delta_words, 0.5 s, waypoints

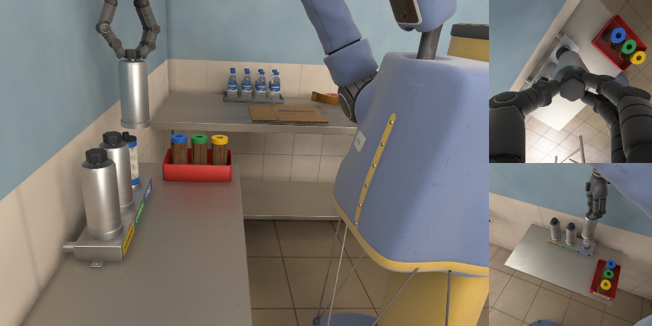R -276 99 930, 1 100 0, 79 -1 62, 29, tips 0 -25 175, 15 26 177, -15 27 178. Base. Camera 511, 2 39 92, 100 -5 0

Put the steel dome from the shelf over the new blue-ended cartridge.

R left 30 down 11 near 2 ccw 13 close 15t500526488i500478492m500477492 B500500500
